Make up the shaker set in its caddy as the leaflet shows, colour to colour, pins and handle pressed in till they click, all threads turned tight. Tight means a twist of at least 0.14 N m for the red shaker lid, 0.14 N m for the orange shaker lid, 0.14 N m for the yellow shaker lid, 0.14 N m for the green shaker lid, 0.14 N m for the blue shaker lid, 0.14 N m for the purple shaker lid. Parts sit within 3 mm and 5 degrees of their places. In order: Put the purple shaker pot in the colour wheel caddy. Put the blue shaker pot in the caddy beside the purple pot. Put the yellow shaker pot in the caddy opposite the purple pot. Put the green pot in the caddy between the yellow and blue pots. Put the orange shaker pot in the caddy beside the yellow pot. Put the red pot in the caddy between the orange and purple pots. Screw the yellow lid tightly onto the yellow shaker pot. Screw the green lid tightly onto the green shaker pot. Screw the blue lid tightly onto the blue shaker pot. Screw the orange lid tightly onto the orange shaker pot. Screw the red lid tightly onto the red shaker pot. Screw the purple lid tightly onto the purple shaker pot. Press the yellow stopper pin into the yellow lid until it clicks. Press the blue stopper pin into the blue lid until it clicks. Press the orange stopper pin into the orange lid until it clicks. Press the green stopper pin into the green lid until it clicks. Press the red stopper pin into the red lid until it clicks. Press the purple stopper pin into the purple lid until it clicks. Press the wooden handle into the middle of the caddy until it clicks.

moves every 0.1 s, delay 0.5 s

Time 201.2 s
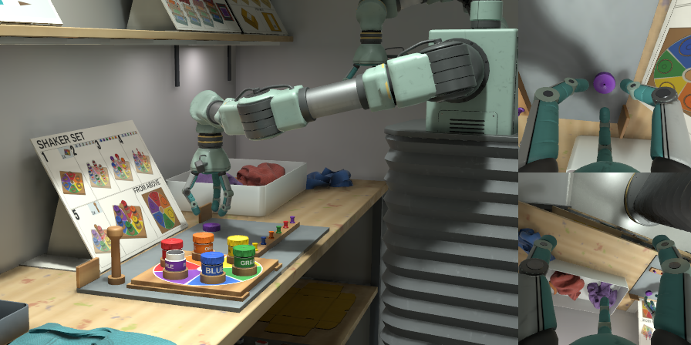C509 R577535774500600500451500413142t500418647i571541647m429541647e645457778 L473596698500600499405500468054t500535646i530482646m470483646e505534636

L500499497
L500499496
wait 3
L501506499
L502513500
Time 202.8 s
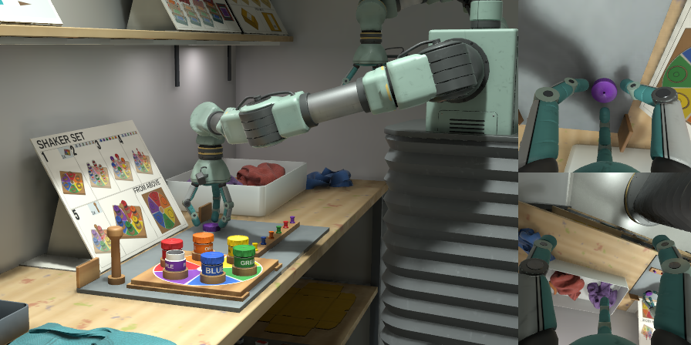C509 R577535774500600500451500413142t500418647i571541647m429541647e645457778 L473604698500600499405500467054t500535646i530482646m470483646e506538636

Lt500488500i490506500m510506500
Lt500489500i490506500m510506500
Lt500498499i497502499m504502499
Lt500495497i492505496m509505496
Lt500490495i486508493m515508493
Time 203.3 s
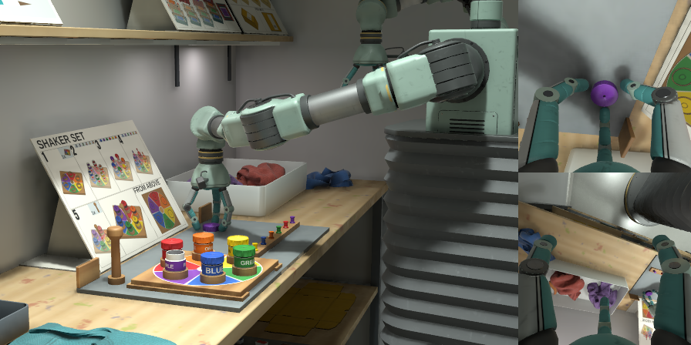C509 R577535774500600500451500413142t500418647i571541647m429541647e645457778 L473606698500600499405500467054t500535646i530482646m470483646e507539636

L500497495t500488495i484508492m516508492
L500492490500499500500i485508493m515508493
L498486476500493500500
L497481458500484500500i485507494
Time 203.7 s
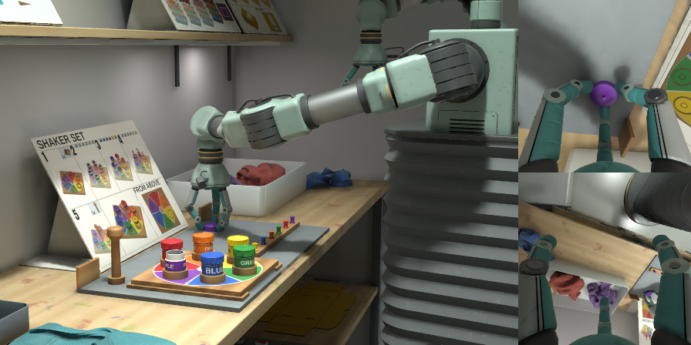C509 R577535774500600500451500413142t500418647i571541647m429541647e645457778 L473606698500600499405500467038t500526647i524486647m476487647e507539636

L495479440501474500500
L494479429501465500500
L494479424500460500500
L494480424500457499500
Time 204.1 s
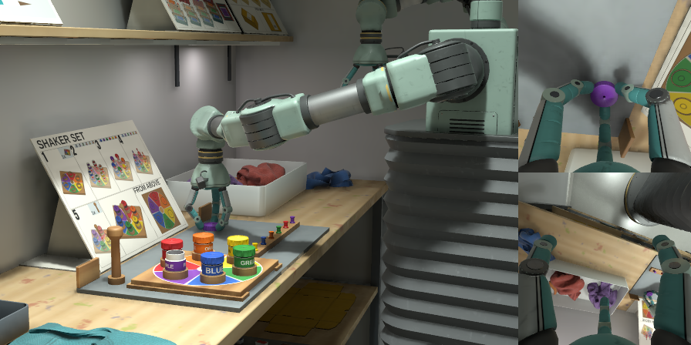C509 R577535774500600500451500413142t500418647i571541647m429541647e645457778 L473605697500600499406500467036t500525646i523487646m477487646e506539635

L494480424500457499500
L494481424500456499500e508492437
L494481424500457500500
L494480424500456500500
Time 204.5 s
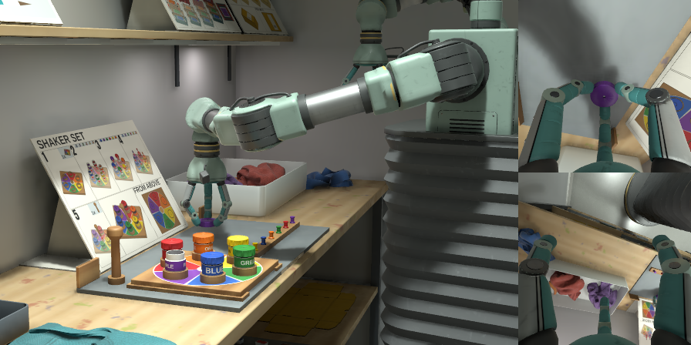C509 R577535774500600500451500413142t500418647i571541647m429541647e645457778 L471599680499600500417500444036t500525646i523487646m477487646e502537616

L494480424500457500500
L494480423500456499500
L494482423500457499500
L494484424500457499500
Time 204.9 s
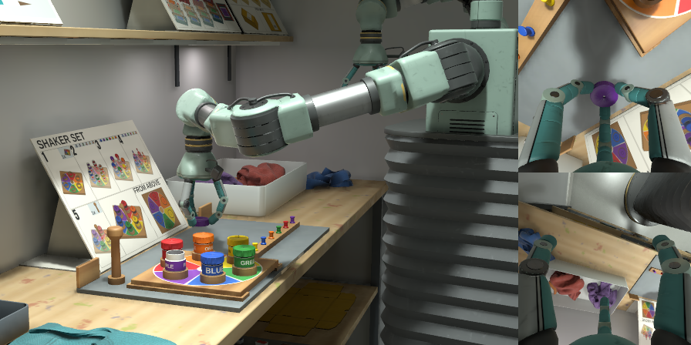C509 R577535773500600500450500413142t500418647i571541647m429541647e645457778 L469592654500600500455500411036t500525646i523487646m477487646e503536592

L494489426499457500500
L494495431499457500500
L496503442499457500500
L497512458500458500500
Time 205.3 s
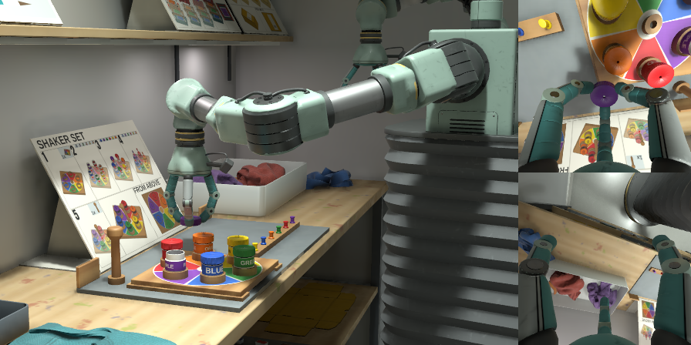C509 R577535773500600500451500413142t500418647i571541647m429541647e645457778 L466586628500600500506500400036t500525646i523487646m477487646e509532572

L499516474499464500500
L500514488499473500500
L501508496499483500500
L501503500
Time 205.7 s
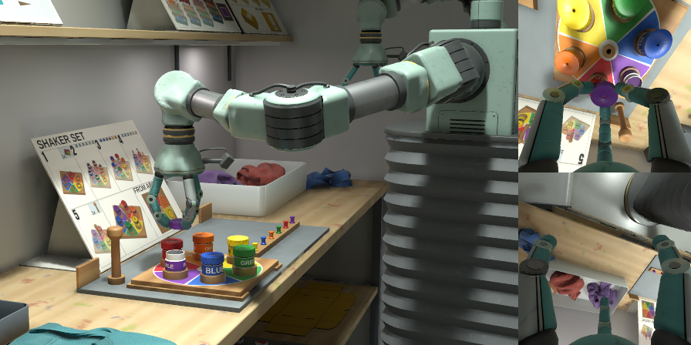C509 R577535773500600500451500413142t500418647i571541647m429541647e645457778 L464582603500600500554500416036t500525646i523487646m477487646e518529557

hold
hold
hold
hold
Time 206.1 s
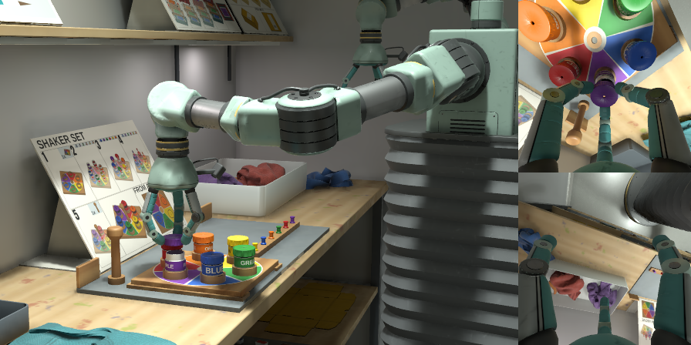C509 R577535773500600500450500413142t500418647i571541647m429541647e645457778 L463587591501600500585499448036t500525646i523487646m477487646e522530552

hold
L502498502
hold
hold
hold
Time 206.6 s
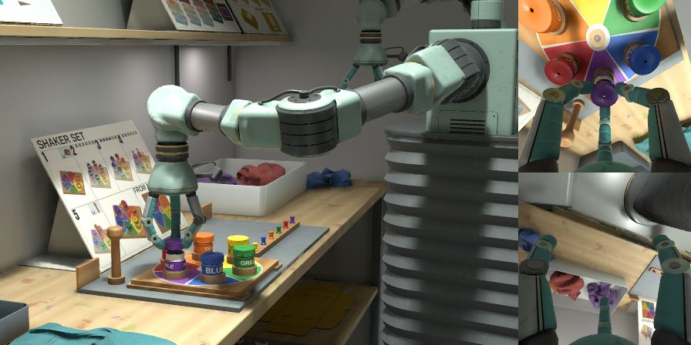C509 R577535773500600500451500413142t500418647i571541647m429541647e645457778 L463588591500600499589499454036t500525646i523487646m477487646e522531552

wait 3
L502500500
L502502500501500501500
L503504500
L503505500
L503505500
L502504500
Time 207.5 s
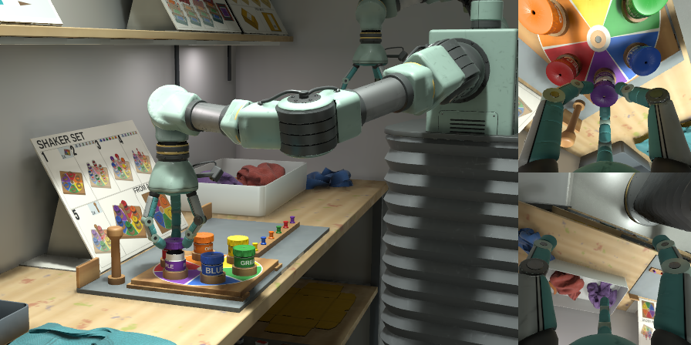C509 R577535773500600500451500413142t500418647i571541647m429541647e645457778 L463588591500600499589499454036t500525646i523487646m477487646e522531552

L501504500
L501504500
L501505500
L501498500
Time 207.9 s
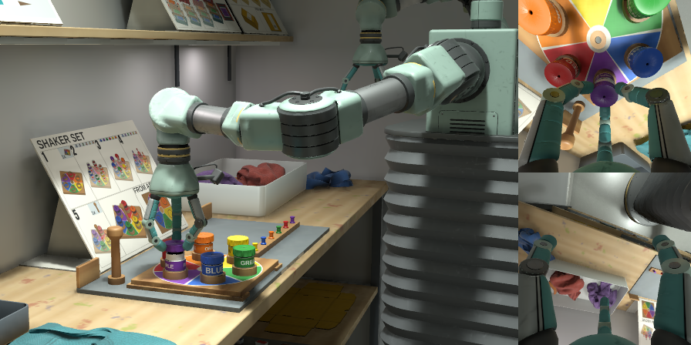C509 R577535773500600500451500413142t500418647i571541647m429541647e645457778 L463589591500600500589500454036t500525646i523487646m477487646e522531552

hold
hold
hold
hold
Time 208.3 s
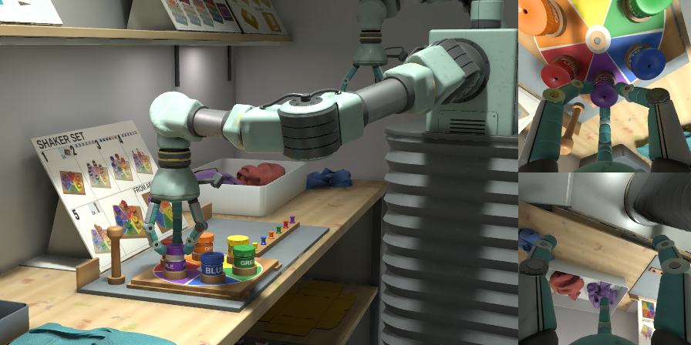C509 R577535773500600500451500413142t500418647i571541647m429541647e645457778 L463591591499600500589501454036t500525646i523487646m477488646e522532552

Li484506493
L502498500
L502500500
L502502500
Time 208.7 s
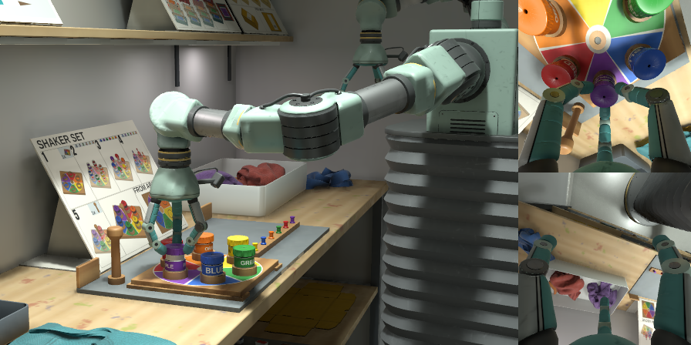C509 R577535773500600500451500413142t500418647i571541647m429541647e645457778 L463591591500600500589500454036t500525646i523487646m477487646e522532552

L502504500
L502503500
L501503500
L501503500t500490497i486508494m516508493
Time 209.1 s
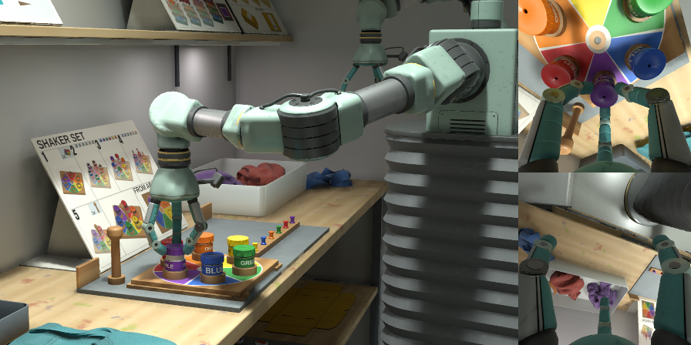C509 R577535773500600500451500413142t500418647i571541647m429541647e645457778 L463591591500600500589500454036t500525645i523487646m477488646e522532552

hold
L501498500
hold
hold
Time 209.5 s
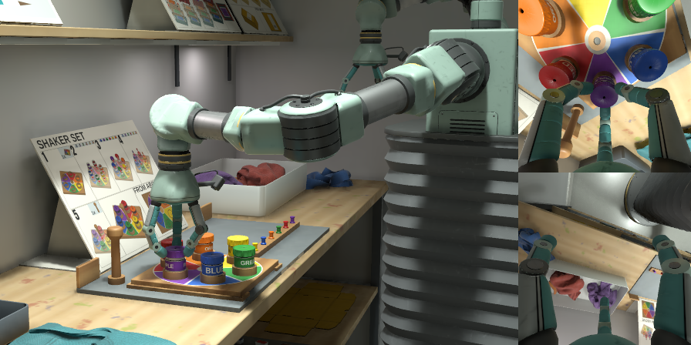C509 R577535773500600500451500413142t500418647i571541647m429541647e645457778 L463592591500600500589500454036t500525645i522486645m476488646e523532552

hold
hold
hold
L502503500500512500500t500487495i482509492m520509491
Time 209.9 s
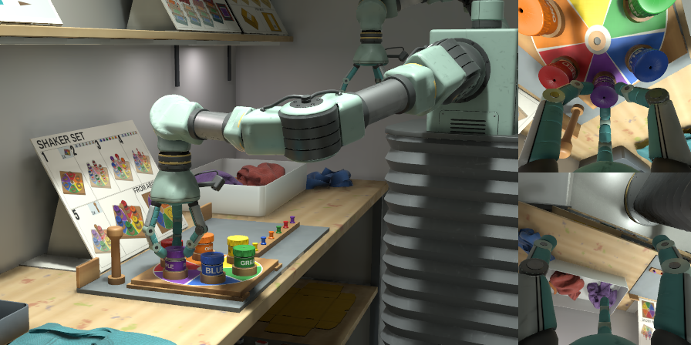C509 R577535773500600500450500413142t500418647i571541647m429541647e645457778 L463592591500600500589501454036t500525646i522487645m476488646e523533552

L502507500500526500500t500479490i473515485m530515483
L502507499500545500500t500477488i471516482m532516480
L501506499500559500500
L501506499500569500500i471517482m533517480
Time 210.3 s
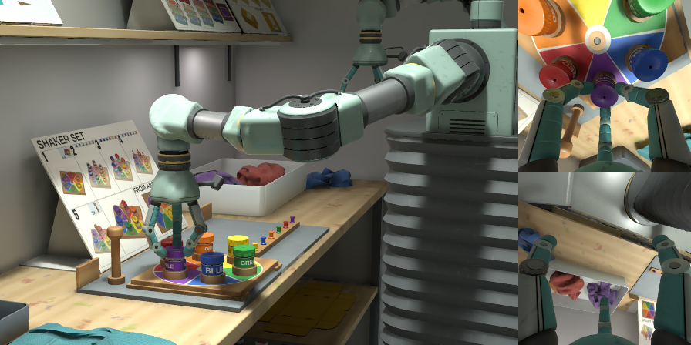C509 R577535773500600500451500413142t500418647i571541647m429541647e645457778 L463592591500600500589500454036t500525646i522487645m476488646e522532552

L500506499500573500500t500477488i470518481m534517478
L500505499500573500500
L500505500499573499500i470518481m535517478
L500505500499573500500
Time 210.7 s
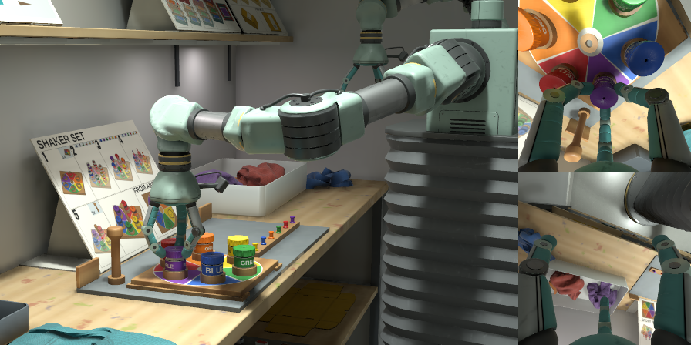C509 R577535773500600500451500413142t500418647i571541647m429541647e645457778 L464593591500600500575501434035t500524645i522486645m477487646e522532552

L500505501499574500500
L500505501500574500500
L500505501500574499500
L501505501500574499500
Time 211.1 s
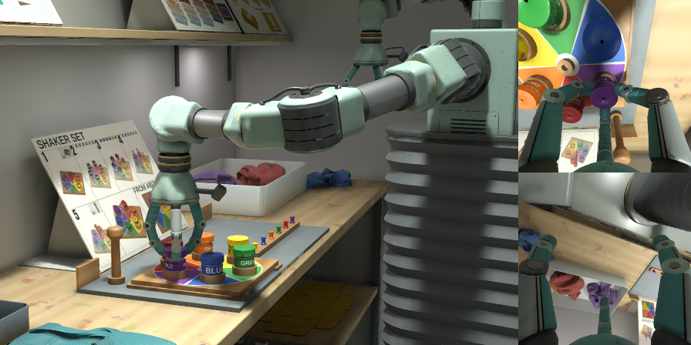C509 R577535773500600500451500413142t500418647i571541647m429541647e645457778 L463593591499600501514501401034t500523645i522487645m477487645e522529551

L501505502500573500500
L501505502500573500500
L502505502500573500500
L502505502500574500500
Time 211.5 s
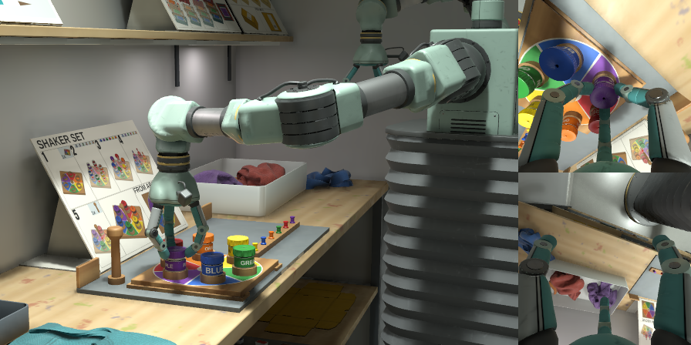C509 R577535773500600500451500413142t500418647i571541647m429541647e645457778 L463593591500600500426500432034t500524645i522487645m477487645e521527552

L502505502500574500500
L503505501500574499500
L503505501500573499500
L503505501500573499500t500477489i468517481m533519478
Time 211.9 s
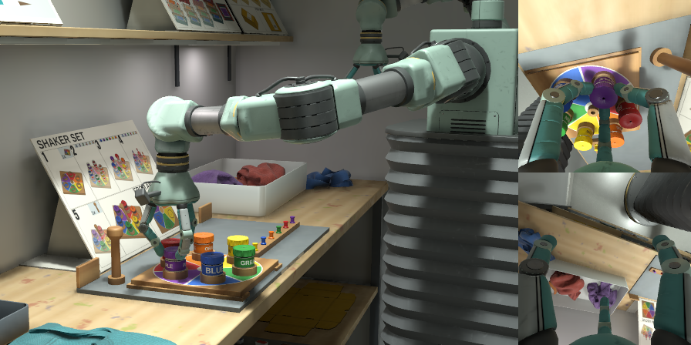C509 R577535773500600500451500413142t500418647i571541647m429541647e645457778 L463593591500600500401500511034t500523645i522487645m477487645e521525552

L503505501500573500500
L503505500500574500500
L504505500500574500500
L503505500500574499500
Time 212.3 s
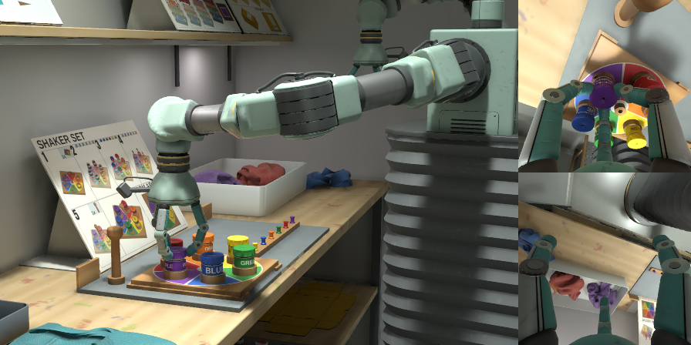C509 R577535773500600500451500413142t500418647i571541647m429541647e645457778 L463593592499600500444500583034t500523644i522487645m477486645e520524552

L503505499500572499500
L503505499500561499500
L503505499500548499500
L502505499500529500500
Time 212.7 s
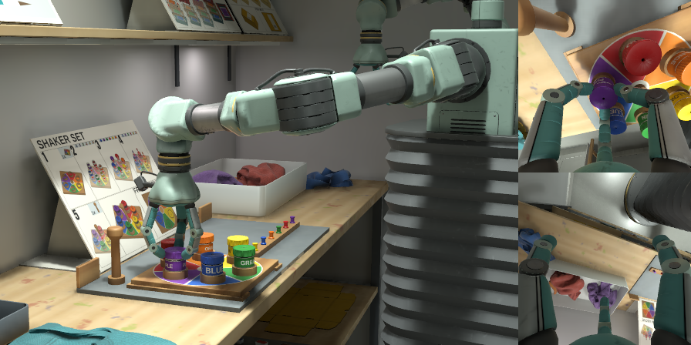C509 R577535773500600500451500413142t500418647i571541647m429541647e645457778 L463593592499600500526500597034t500523644i521486645m477487645e520522552

L502505500
hold
hold
L502502500500501499500t500483492i476515487m528513485
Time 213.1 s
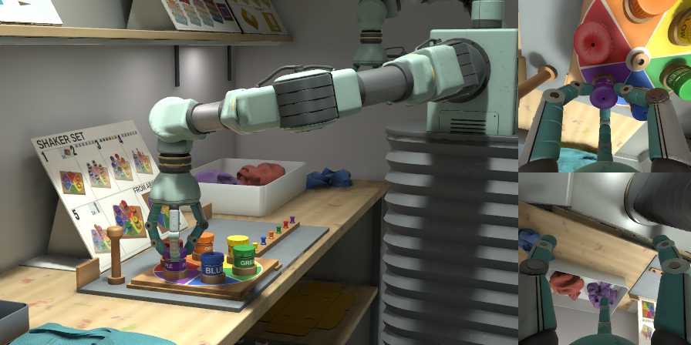C509 R577535773500600500451500413142t500418647i571541647m429541647e645457778 L463593592499600500589500546035t500523644i521486645m476487645e520521551

L502500500t500494498i491505497m510505497
L502500500500500499500t500501500i501500500m499500500
L502500500500498500500t500502500i501499500m499499500
L502500500500497500500t500503500i502499500m498499500
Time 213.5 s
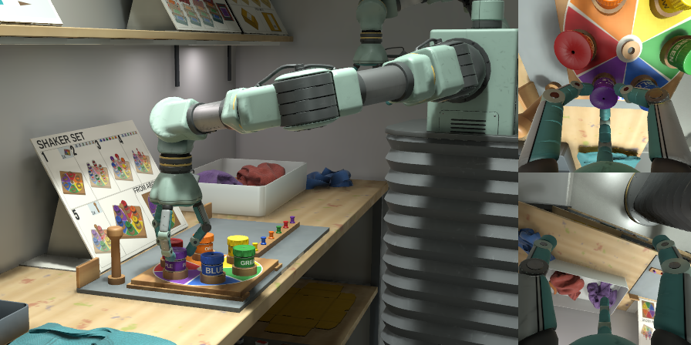C509 R577535773500600500451500413142t500418647i571541647m429541647e645457778 L464593592499600500597501523034t500523645i521486645m476487645e521521551

L501500500500495500500i502499500
L501498500500486500500t500502500
L500496500500474500500
L500495499500456500500
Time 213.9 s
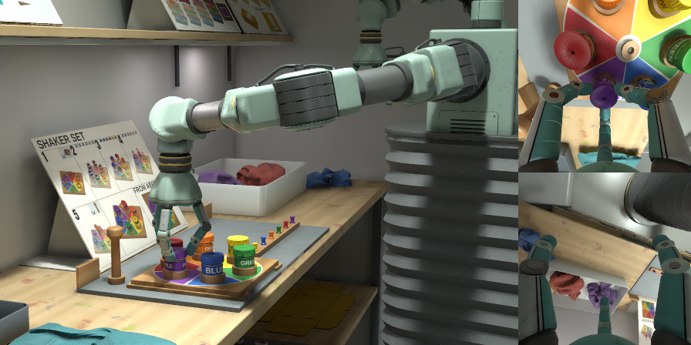C509 R577535773500600500450500413142t500418647i571541647m429541647e645457778 L464593592500600501597500522037t500524645i522485645m475487646e520520551

L500495499500442500500
L500496499500432500500t500502501i501500501m499499500
L501497500500429500500t500504501i502500501
L501498500500428500500t500504501i503500501m499498500
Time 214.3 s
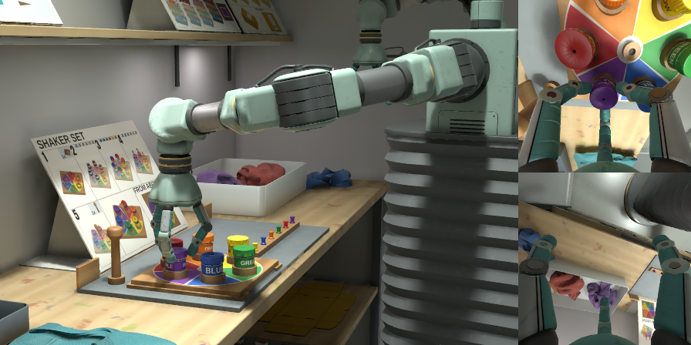C509 R577535773500600500451500413142t500418647i571541647m429541647e645457778 L464593592500600500596500529042t500527645i525484645m473485646e520521551

L501498500500429500500t500503501
L501499500500429500500
L501498500500429500500
L501498500500428500500
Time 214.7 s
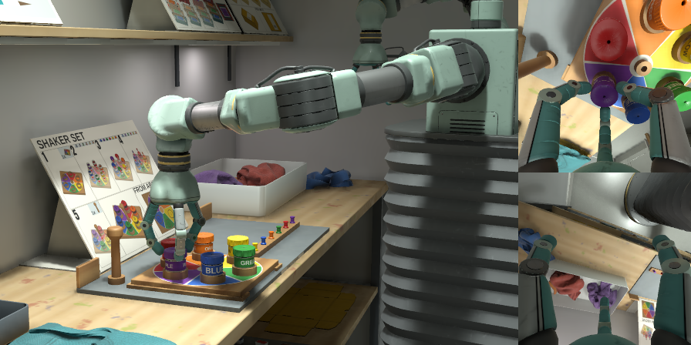C509 R577535773500600500451500413142t500418647i571541647m429541647e645457778 L463592591500600500562500578043t500528645i525484645m473485646e521521551

L501498500500428500500
L502499500500428500500
L502499500500428500500
L501498500499429500500
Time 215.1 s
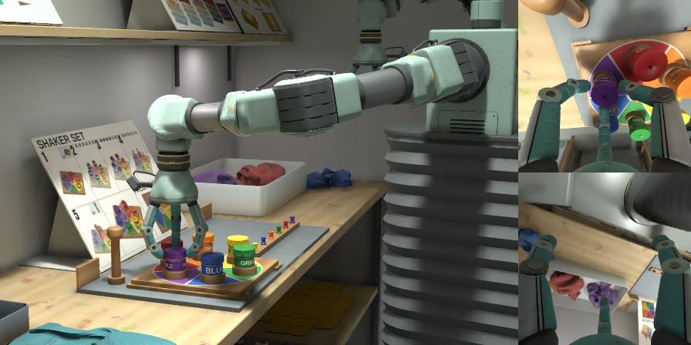C509 R577535773500600500451500413142t500418647i571541647m429541647e645457778 L463592591500600500483500599049t500532646i528484646m472484646e521523551

L501498500500429500500
L501498500500429500500
L502499500500428500500
L502499501500428500500e498504503
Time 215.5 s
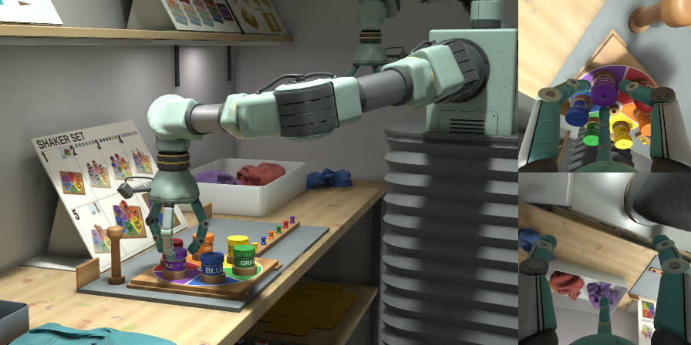C509 R577535773500600500451500413142t500418647i571541647m429541647e645457778 L463592591500600500415500552049t500533647i528484646m472483646e521525551

L502499501500428500500
L501499500500429500500
L501498500500429500500
L501499500500429500500
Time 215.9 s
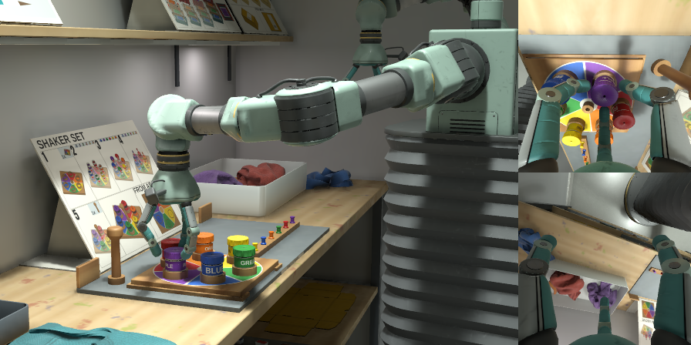C509 R577535773500600500451500413142t500418647i571541647m429541647e645457778 L463592591500600500404500470049t500533647i528484646m472483646e521526551

L501498500500428500500
L501499500500428500500
L501498500500430500500
L502498500500440500500
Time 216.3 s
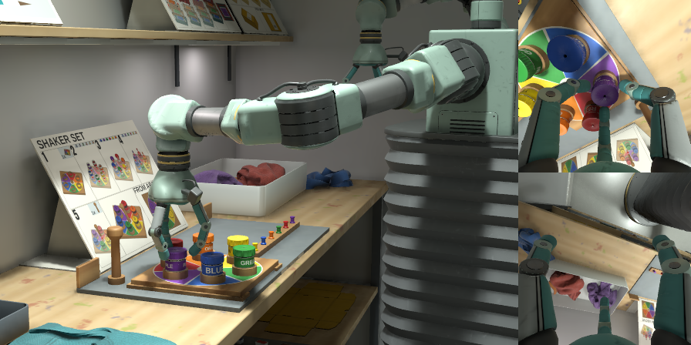C509 R577535773500600500451500413142t500418647i571541647m429541647e645457778 L463592591500600500459500409049t500533647i528484646m472483646e522528551

L502498500500454500500
L502499500500472500500
hold
hold
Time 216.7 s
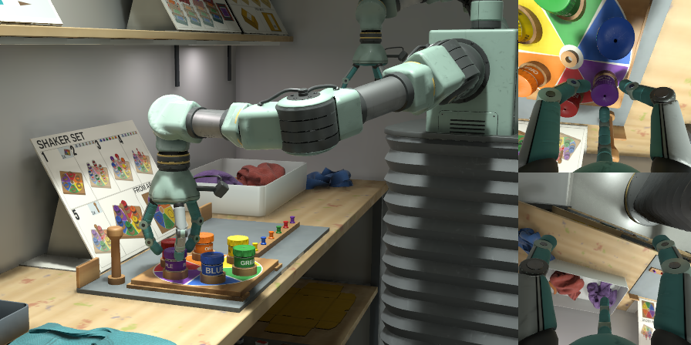C509 R577535773500600500451500413142t500418647i571541647m429541647e645457778 L463592591500600500541500409049t500533647i528484646m472483646e522530552

hold
hold
L501498500500501500500t500495500i496502500m506504500
L501498500500502500500m508505500
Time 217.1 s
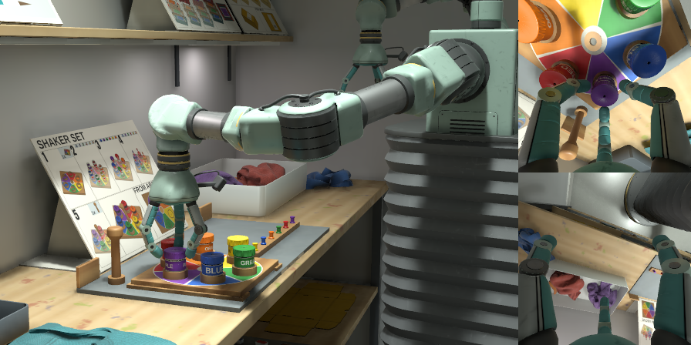C509 R577535773500600500451500413142t500418647i571541647m429541647e645457778 L463592591500600500586500449049t500533647i528484646m472483646e522532552

L501498500500503500500t500495500i496502500m503502500
L502499500500504500500t500495500i496502500m504502500
L502499500500504500500t500501500i496502500m499500500
L502499500500505500500t500490496i488507495m513508494
L502502501500510500500t500480491i477515487m525515486
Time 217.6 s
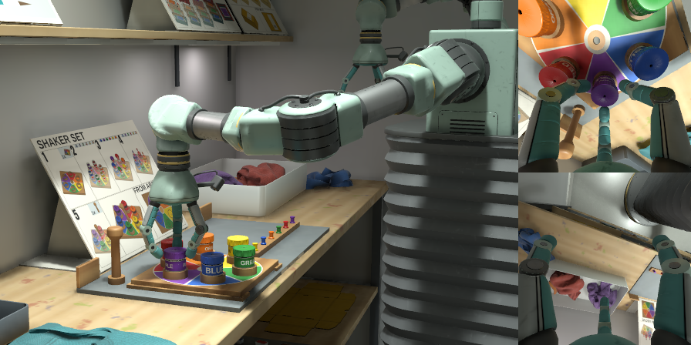C509 R577535773500600500451500413142t500418647i571541647m429541647e645457778 L463592591500600500587500451047t500532647i527484646m473484646e522533552

L501504501500519500500m525514486
L501504501500537501500t500483493i480512489m522512489
L501503500500553500500t500480491i478514488m525513487
L502503500500565500500t500477490i475516485m528515484
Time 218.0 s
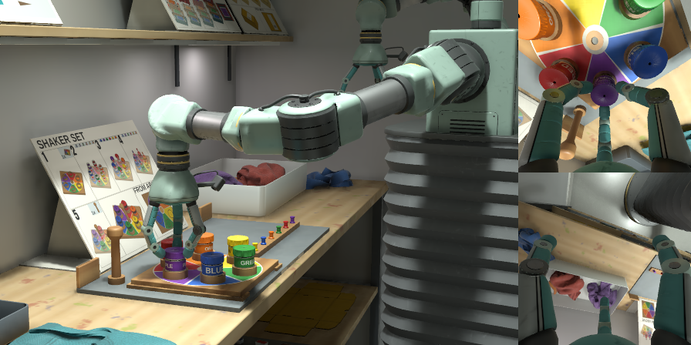C509 R577535773500600500451500413142t500418647i571541647m429541647e645457778 L463592591500600500585500448039t500527647i524486647m476486647e522532552

L501503500500569500500t500475488i472518482m531517481
L502503500500570500500
L502503500500570500500
L502502500500570500500
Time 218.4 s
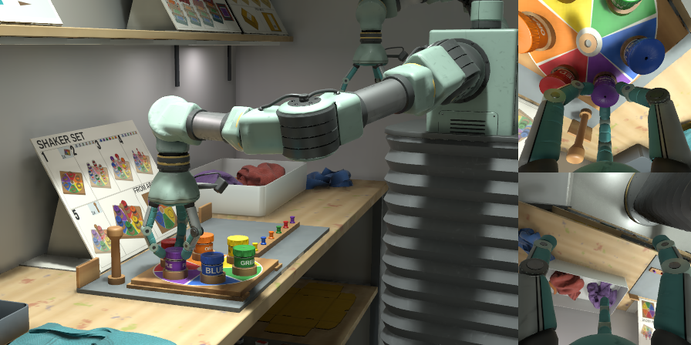C509 R577535773500600500451500413142t500418647i571541647m429541647e645457778 L463593591500600500573500432035t500526646i521487645m478488645e522532552

L501502500500570500500
L501502501501570500500
L502503501501570500500
L502503501501570500500
